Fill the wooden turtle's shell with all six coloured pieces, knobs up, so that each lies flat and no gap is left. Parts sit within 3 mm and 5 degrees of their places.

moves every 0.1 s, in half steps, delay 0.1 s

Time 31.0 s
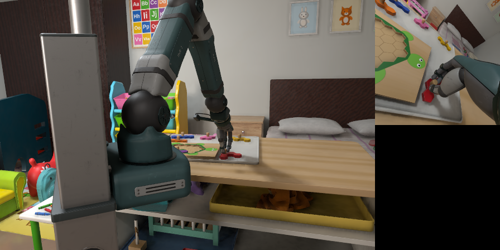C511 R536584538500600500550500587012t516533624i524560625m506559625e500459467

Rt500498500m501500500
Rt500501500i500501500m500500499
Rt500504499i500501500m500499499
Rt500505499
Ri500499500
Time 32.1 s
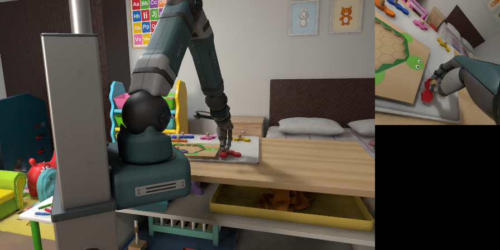C511 R536580538500600500550500587009t516534624i524559625m507557625e499458466

R485446507498496501500
R462466518500490500500
R436486529500484500500
R416496539498478501500
R405500545498476501500
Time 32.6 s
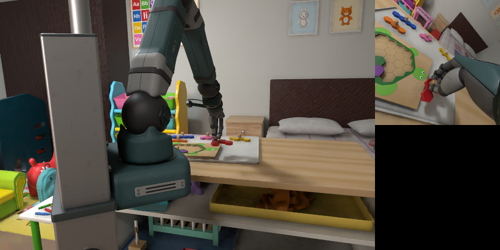C511 R526571542500600499542501591009t516534624i524559625m507557625e492453461

R399500546500474500500
R397500547499474498500
R395500548500474500500
R395500548500474500500
R395500548500476500500
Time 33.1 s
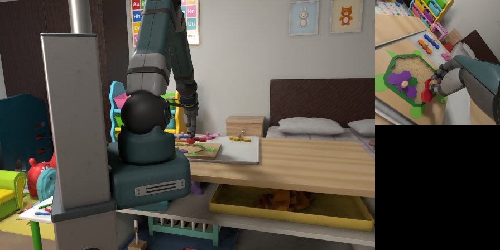C511 R500571555502600498519501598009t516534624i524559625m507557625e484454466

R399500546500478500500
R413502538500480500500
R431504528500484500500
R457514518
R480526509500496500500
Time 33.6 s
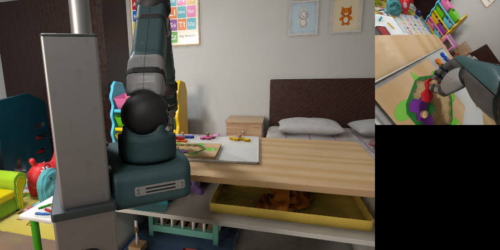C511 R478572564503600498501502600009t516534624i524559625m507557625e477458472

R492524502
R496516499
R497510499
R500508500
R500506500
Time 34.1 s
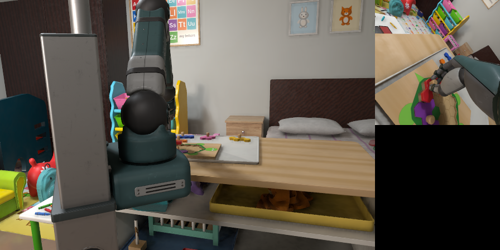C511 R476577565503600498500502600009t516534624i524559625m507557625e476460476

R500504500
hold
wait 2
R499500498
R499500498503500501500
R499506498
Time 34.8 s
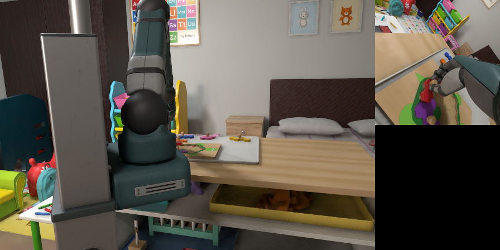C511 R476578565503600498500502600009t516534624i524559625m507557625e476461476

R500514500500500500500
R500512500
Rt501504499
R504500499501502502500
R506500498
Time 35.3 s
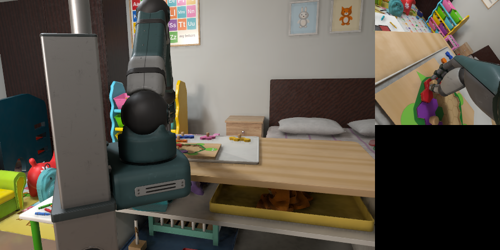C511 R476580565503600499500501600009t516534624i524559625m507557625e476462477

R504500499500502500500
hold
R500504500
R500508500
R497510499
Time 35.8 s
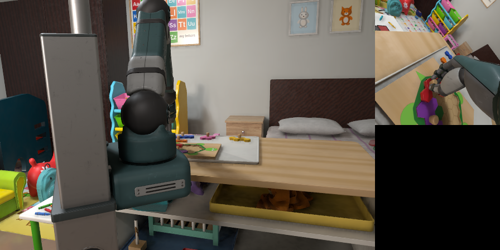C511 R477580565502600499501501600009t516534624i524559625m507557625e476462477

R497508497500500500500
hold
R499502498
hold
hold
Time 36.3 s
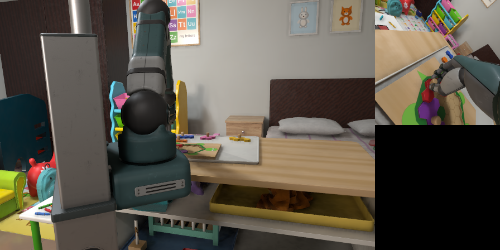C511 R476581565502600499501501600009t517535624i525560625m507557625e476463478

R500500500
hold
R502500499
R503500497
R501502497
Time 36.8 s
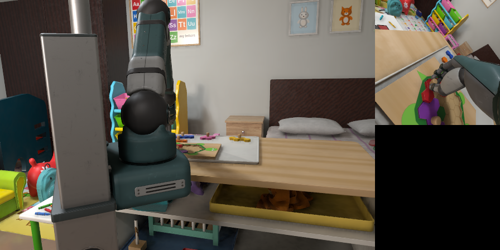C511 R476582565502600499501501600009t517535624i525560625m507557625e476463478

Rt499502500
R500504500
R500504500
hold
R499502498
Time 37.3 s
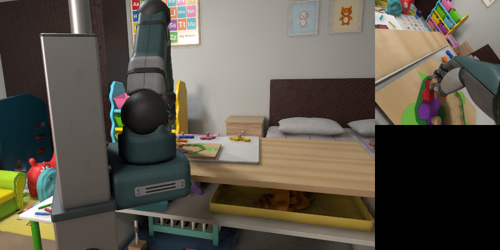C511 R476582565502600499501501600008t516535624i525560625m507556625e476463479

hold
hold
R497498499501498497500
R497496499503496497500
R497498499505494496500
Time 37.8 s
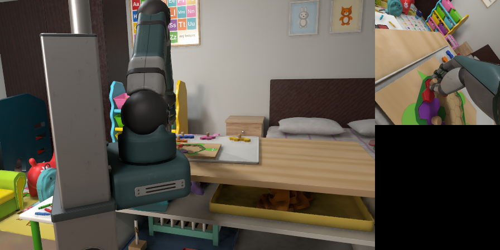C511 R476582565503600499500501600008t516535624i525560625m506556625e476463478

R497500499505494496500i499495499m500499500
R497502497506496498500
R498504494508498500500
R501504496510500499500t501504499i499497500
R503506495508500500500
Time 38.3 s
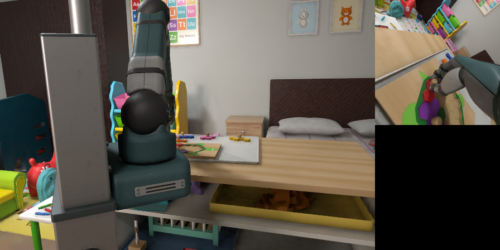C511 R476582565505600505497495600008t515534624i524559625m506556625e476462478

hold
hold
R499502498500500500500
hold
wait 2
R500504500t501502499i499497499
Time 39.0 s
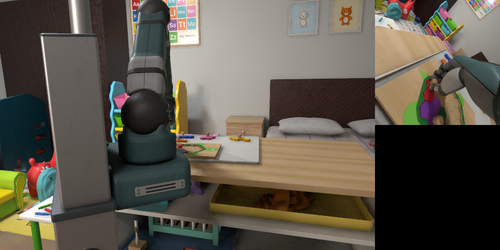C511 R476583564506599509497491600008t515535624i524560626m506556625e476462478

R500502500t500501500i500499500m500499500
Rt500499500i500501500m500501500
R499498498t500497500i500504500m500504500
R499494498t500496500i500505500m500505500
R501476502t500497500
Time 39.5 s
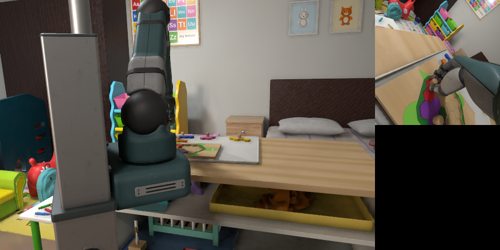C511 R476583564506599509497491600013t515533624i524562626m506558625e476462478

R504460505t500496500i500505500m500507500
R512462519503504501500t500485500i500515499m500517500
R525476538503506501500t500482500i499517499m500518500
R539490563503508501500m500515500
R552498578503510501500i500505500m500507500
